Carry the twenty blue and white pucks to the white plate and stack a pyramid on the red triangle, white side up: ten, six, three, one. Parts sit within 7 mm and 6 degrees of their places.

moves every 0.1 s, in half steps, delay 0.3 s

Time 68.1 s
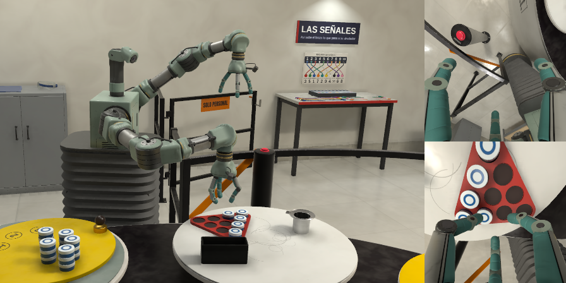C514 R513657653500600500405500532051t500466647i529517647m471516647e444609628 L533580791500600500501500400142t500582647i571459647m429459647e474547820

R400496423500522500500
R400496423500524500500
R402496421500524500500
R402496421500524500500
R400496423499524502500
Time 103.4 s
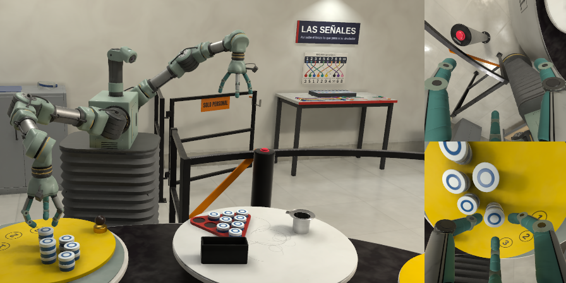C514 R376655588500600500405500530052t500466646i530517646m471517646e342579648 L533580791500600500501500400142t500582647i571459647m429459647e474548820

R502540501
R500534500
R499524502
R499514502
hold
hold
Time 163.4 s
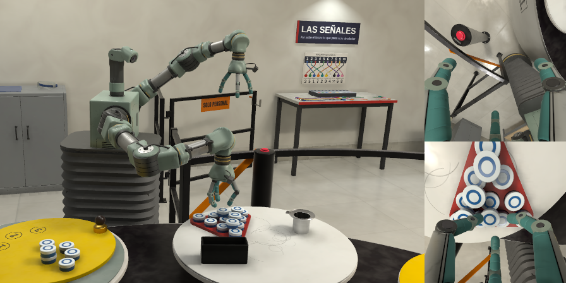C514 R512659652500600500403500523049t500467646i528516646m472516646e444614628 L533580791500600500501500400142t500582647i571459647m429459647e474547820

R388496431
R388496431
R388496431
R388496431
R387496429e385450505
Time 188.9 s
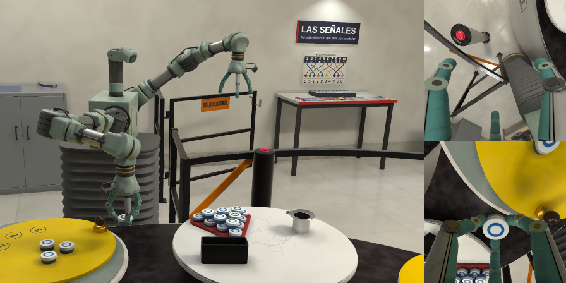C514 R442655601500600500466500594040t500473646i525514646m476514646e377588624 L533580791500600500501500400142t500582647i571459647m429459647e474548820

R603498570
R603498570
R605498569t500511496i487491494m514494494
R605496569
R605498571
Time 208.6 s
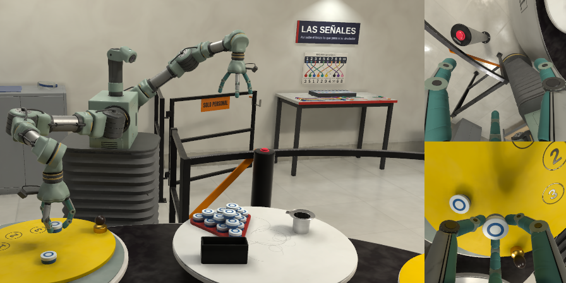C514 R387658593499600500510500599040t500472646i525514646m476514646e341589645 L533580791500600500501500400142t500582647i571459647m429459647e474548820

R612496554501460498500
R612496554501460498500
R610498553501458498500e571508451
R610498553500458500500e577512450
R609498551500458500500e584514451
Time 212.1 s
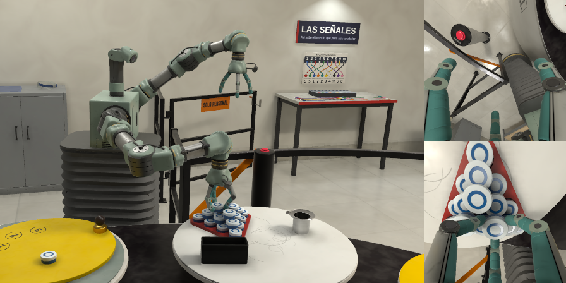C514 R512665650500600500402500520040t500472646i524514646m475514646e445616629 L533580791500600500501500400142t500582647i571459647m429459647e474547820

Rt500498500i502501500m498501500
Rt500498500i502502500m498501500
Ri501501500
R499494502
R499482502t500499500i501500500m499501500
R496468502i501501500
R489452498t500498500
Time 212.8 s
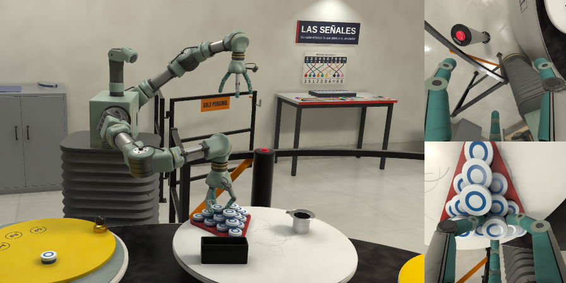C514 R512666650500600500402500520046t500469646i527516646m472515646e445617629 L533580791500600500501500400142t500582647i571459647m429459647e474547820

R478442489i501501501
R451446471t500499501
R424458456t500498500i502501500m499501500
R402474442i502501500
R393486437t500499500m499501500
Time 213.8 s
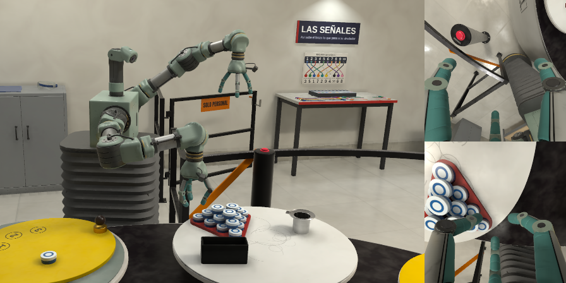C514 R485653633501600500402501520052t500466646i530517646m471517646e416605619 L533580791500600500501500400142t500582647i571459647m429459647e474547820

R391498433e392462510
R389498433e398470515
R390498435
R390496435
R391496433
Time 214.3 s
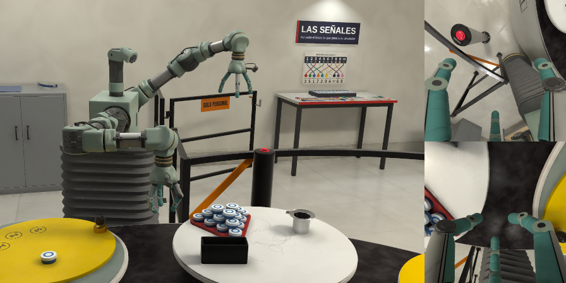C514 R460654617500600500402500520052t500466646i530517646m471517646e389596620 L533580791500600500501500400142t500582647i571459647m429459647e474548820

R391496433e423482529
R391498433e430486529
R390500435e438490529
R389502433e448490527
R390506435e456494523
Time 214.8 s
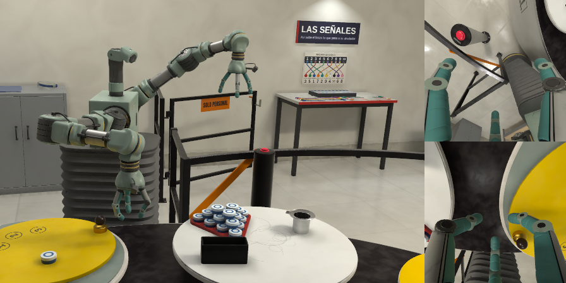C514 R435654601501600500402501520052t500466646i530517646m471517646e369590627 L533580791500600500501500400142t500582647i571459647m429459647e474547820

R390512435e461500521
R393518434
R394524436
R396532437
R400538441
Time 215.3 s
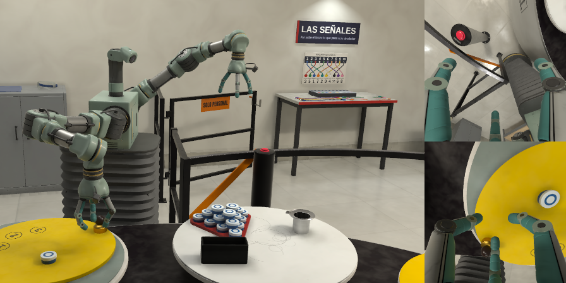C514 R410656585501600501402501520052t500466646i530517646m471517646e358589632 L533580791500600500501500400142t500582647i571459647m429459647e474548820

R412538449e498530496
R429534457
R449526470
R467516483
R485506493
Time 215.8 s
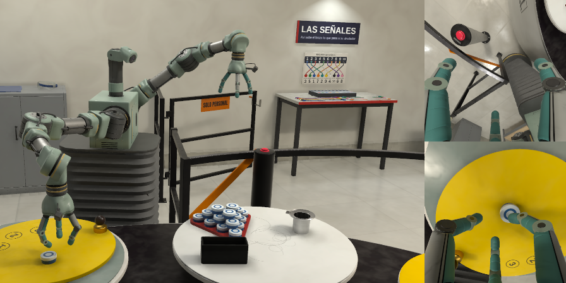C514 R388665572501600501402501520052t500466646i530517646m471517646e356594633 L533580791500600500501500400142t500582647i571459647m429459647e474548820

R493500499
hold
hold
R496512505
R493526505
R495534506
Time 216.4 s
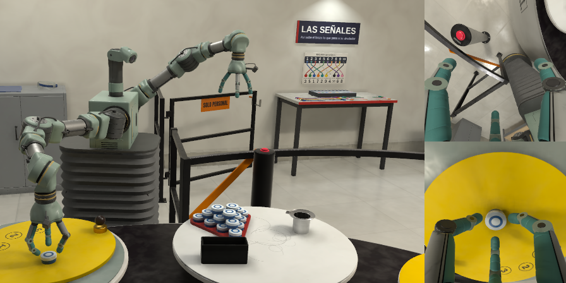C514 R384668569500600500402500520052t500466646i530517646m471517646e356596632 L533580791500600500501500400142t500582647i571459647m429459647e474548820

R497528503
R500520503
R499510502
hold
hold
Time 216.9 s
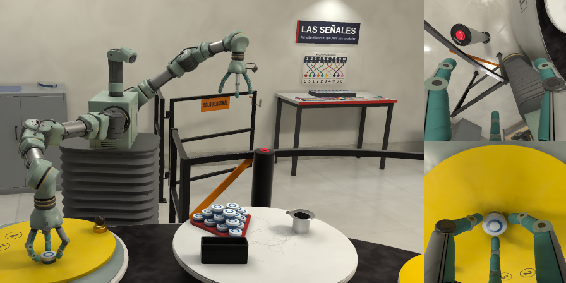C514 R384674569500600500402500520052t500466646i530517646m471517646e356599632 L533580791500600500501500400142t500582647i571459647m429459647e474548820

R497498503t500504500i497498500m503498500
Rt500511500i490494500m510495500
Rt500503499i496497499m504498499
Rt500502500i498499500m502499500
Rt500503499i496498499m504498499
Rt500509498i490495497m509495497
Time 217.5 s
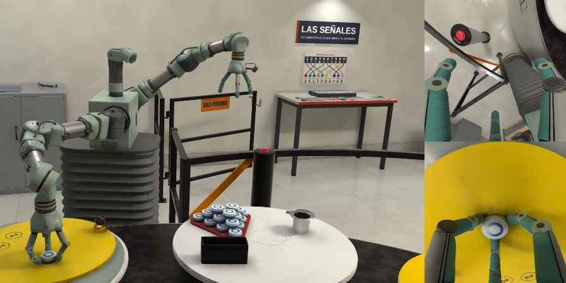C514 R384675569500600500402500520042t500471647i526515647m475515647e356599632 L533580791500600500501500400142t500582647i571459647m429459647e474548820

Rt500512496i485492494m515492494
Ri486492494
R499494502m514492494
R499482502
R500464503
R506432508e498468506
R517408514
R542398528
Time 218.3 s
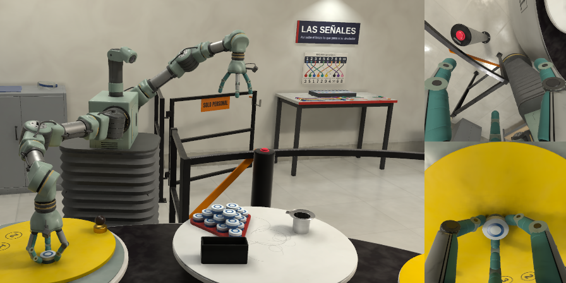C514 R384674569500600500402500520040t500473646i524514646m475514646e356598632 L533580791500600500501500400142t500582647i571459647m429459647e474548820

R564408542
R588434554
R603462562500500500500e515484495
R611484567e523500485
R613492568e530506481
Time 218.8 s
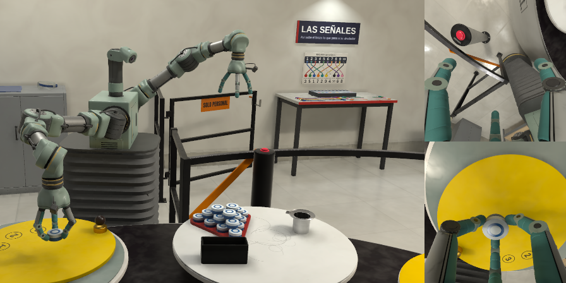C514 R393654575500600500402500520040t500473646i524514646m475514646e356586635 L533580791500600500501500400142t500582647i571459647m429459647e474548820

R611496567e538506477
R612496569e548512472
R612498569
R613498568
R613498568
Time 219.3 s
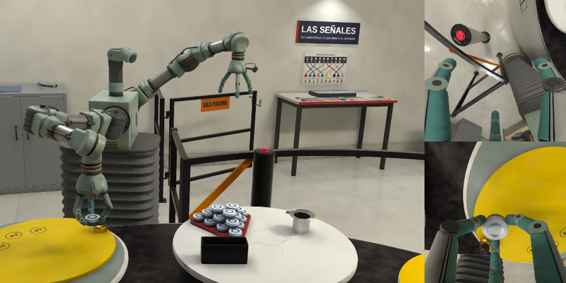C514 R419651589500600500402500520040t500473646i524514646m475514646e363586630 L533580791500600500501500400142t500582647i571459647m429459647e474548820

R613496568
R612496569e585530468
R612496569
R613496568
R613498568
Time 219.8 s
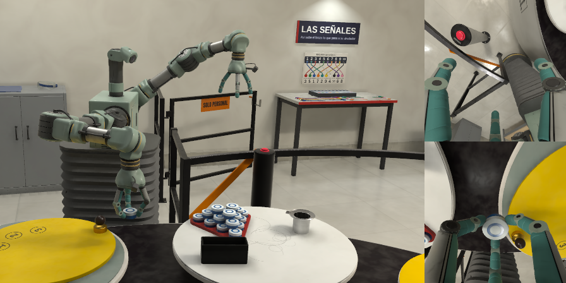C514 R446651605500600500402500520040t500473646i524514646m475514646e379590623 L533580791500600500501500400142t500582647i571459647m429459647e474548820

R613498568
R612498569
R610496568i486493495m513491495
R610496568
R612496569e638554523
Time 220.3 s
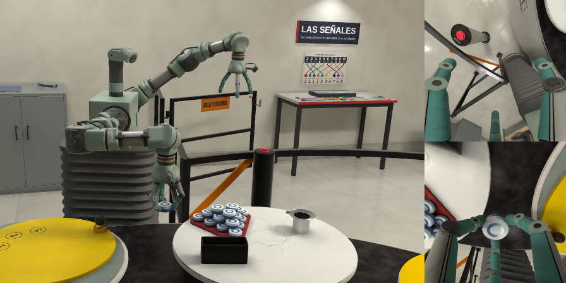C514 R472651620500600500402500520040t500473646i524514646m475514646e405600619 L533580791500600500501500400142t500582647i571459647m429459647e474547820

R612498569e634538534
R612496569e626516540
R609496567e621498546
R598494561e603490546
R580496551e587486543
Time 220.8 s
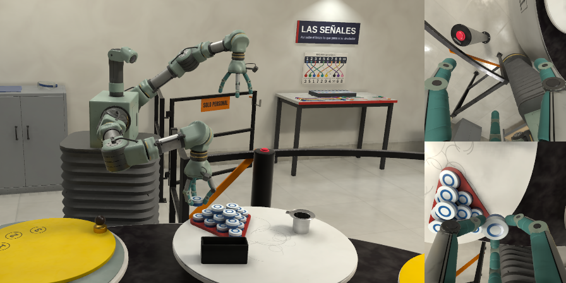C514 R499652636500600500402500520040t500473646i524515646m475514646e435611624 L533580791500600500501500400142t500582647i571459647m429459647e474547820

R557496535
R536496523
R516496512i487493495m515492494
hold
hold
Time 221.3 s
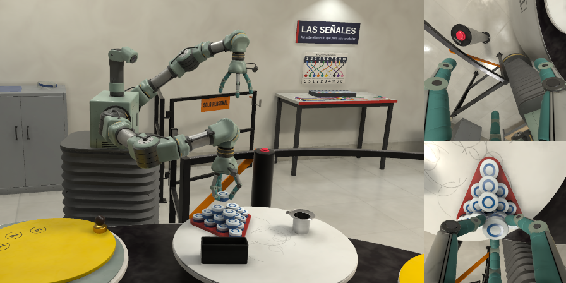C514 R519651648499600500402500520040t500473646i524515646m475514646e452608632 L533580791500600500501500400142t500582647i571459647m429459647e474547820

hold
R499514502
R499532502
R499540502
R497534500
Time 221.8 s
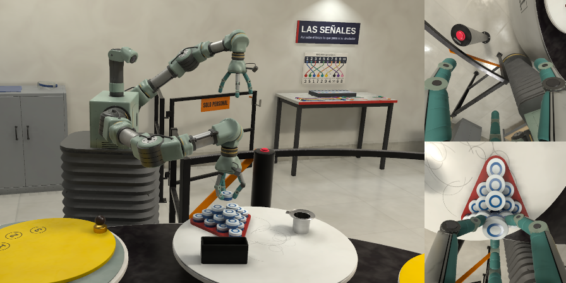C514 R520652648500600500402500520040t500473646i524515646m475514646e453609633 L533580791500600500501500400142t500582647i571459647m429459647e474547820

R497522500
R496514502t500508497i491494496m511494496
Rt500503499i497498499m504498499
Rt500499500i501500500m499500500
Rt500498500i501501500m498501500
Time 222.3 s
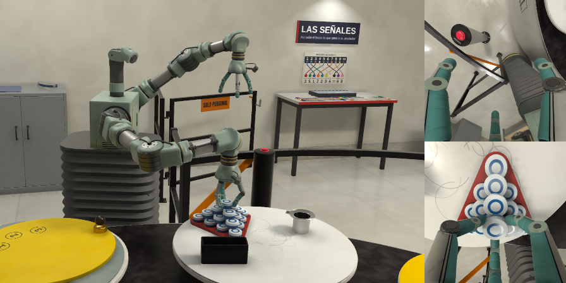C514 R520660648500600500402500520040t500473646i524515646m475514646e452613633 L533580791500600500501500400142t500582647i571459647m429459647e474547820

Rt500497500i502502500m497501500
Rm498501500
Rt500498500
Rt500498500i502500500
R497494503m500501500
R497482503
R497464503
R497434503
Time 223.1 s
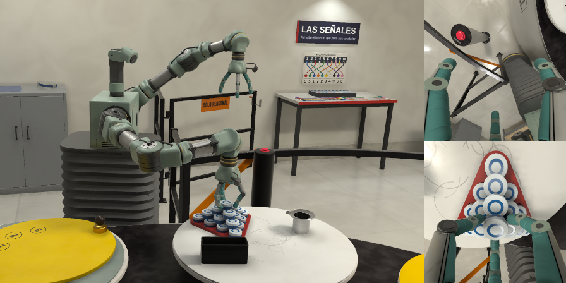C514 R520660648500600500402500520048t500468646i527517647m472516647e452613633 L533580791500600500501500400142t500582647i571459647m429459647e474547820

R490406505
R477388515e500432500
R462386520t500496500i504502500m496502500e488422495
R452400525t500487500i511506500m489506500e480424493
R451420526t500480500i517510500m483510500
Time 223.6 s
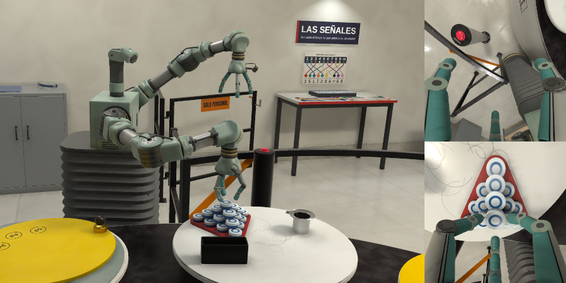C514 R520648648500600500402500520049t500467646i528516647m472516647e452604632 L533580791500600500501500400142t500582647i571459647m429459647e474547820

R461446521t500484500
R473466516
R485484508
hold
hold
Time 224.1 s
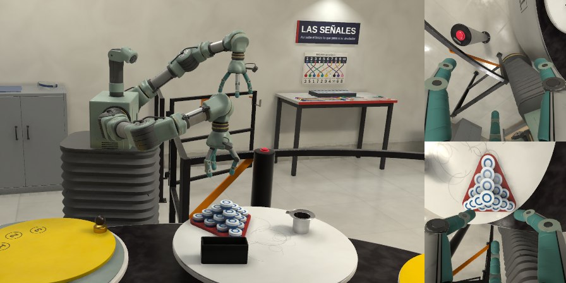C514 R510629653501600500402501520086t500448647i544525647m456525647e447593630 L533580791500600500501500400142t500582647i571459647m429459647e474547820

R497496503
hold
hold
hold
hold
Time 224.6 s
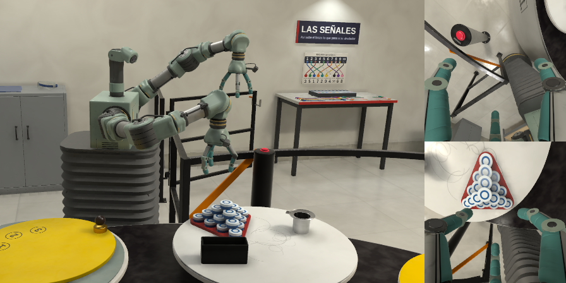C514 R509628654500600500402500520089t500447647i546526647m454526647e447592630 L533580791500600500501500400142t500582647i571459647m429459647e474547820

hold
hold
hold
hold
hold
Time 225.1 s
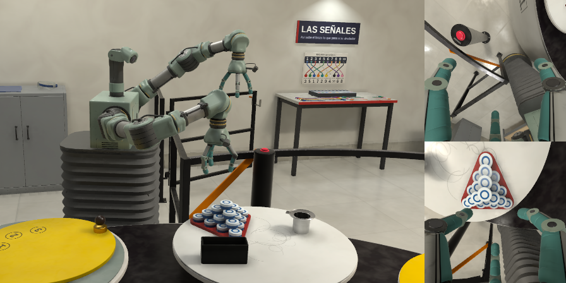C514 R509628654500600500402500520089t500447647i546526647m454526647e447592630 L533580791500600500501500400142t500582647i571459647m429459647e474547820

done
